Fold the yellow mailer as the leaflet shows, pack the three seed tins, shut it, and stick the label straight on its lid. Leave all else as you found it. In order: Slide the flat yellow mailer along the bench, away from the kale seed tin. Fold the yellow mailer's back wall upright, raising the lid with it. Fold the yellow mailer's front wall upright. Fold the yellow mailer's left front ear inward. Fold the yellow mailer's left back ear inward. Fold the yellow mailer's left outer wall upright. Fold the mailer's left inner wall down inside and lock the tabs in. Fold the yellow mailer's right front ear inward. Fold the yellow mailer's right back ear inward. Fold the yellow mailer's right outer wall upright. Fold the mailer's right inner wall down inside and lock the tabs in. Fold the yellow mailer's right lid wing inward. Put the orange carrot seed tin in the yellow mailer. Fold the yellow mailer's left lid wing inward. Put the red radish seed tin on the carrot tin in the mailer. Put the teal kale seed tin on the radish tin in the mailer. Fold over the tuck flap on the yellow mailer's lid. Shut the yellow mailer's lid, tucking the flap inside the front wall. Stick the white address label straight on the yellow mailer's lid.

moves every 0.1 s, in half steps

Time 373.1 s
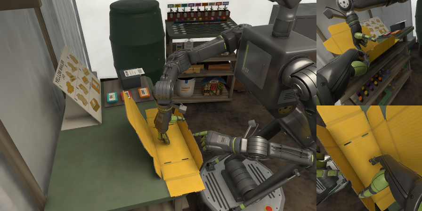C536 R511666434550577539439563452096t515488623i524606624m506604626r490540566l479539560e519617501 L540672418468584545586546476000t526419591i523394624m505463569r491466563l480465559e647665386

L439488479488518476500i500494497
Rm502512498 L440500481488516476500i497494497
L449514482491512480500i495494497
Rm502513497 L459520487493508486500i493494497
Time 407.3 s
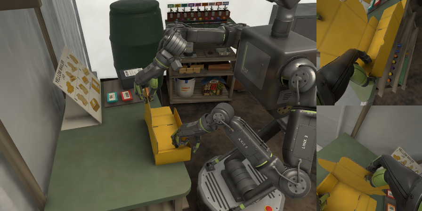C536 R484618425496600499402496481000t516538624i524551625m506551624r489543556l478541551e515586506 L520664406488598485586503450051t515485625i524421625m506418625r490459566l479461560e597655360

L499506491490534502500m500504500
L499504491490532502500
L500504493491526501500
L499504496493518500500m500503500
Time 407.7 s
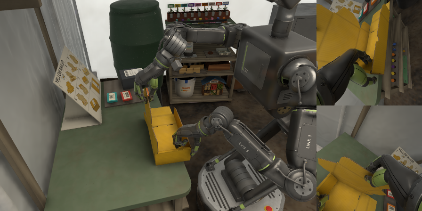C536 R484618425496600499402496481000t516538624i524551625m506551624r489543556l478541551e515586507 L520665404482597482573501432050t515485625i524421625m506420625r490459566l479461560e598651355

L501502497497510499500
Lm500503500
Ri496490496m500496499
hold
Lt500498500i500502500m500502500
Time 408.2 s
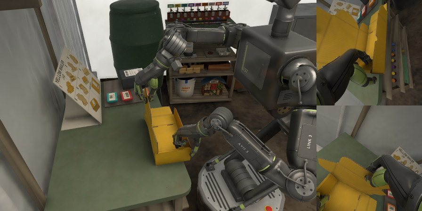C536 R484618425496600499402496481000t515538624i523551625m506551624r489543556l478541551e515586506 L519665404481597482571501430050t515485625i524421625m506420625r490459566l479461560e598650354

L500502500497502499500t500495500i500505500m500501500
L499504498496508501500i500505500m500501500
L496506498495510503500t500495500i500505500m500500501
L495504496495510503500t500495500i500505500
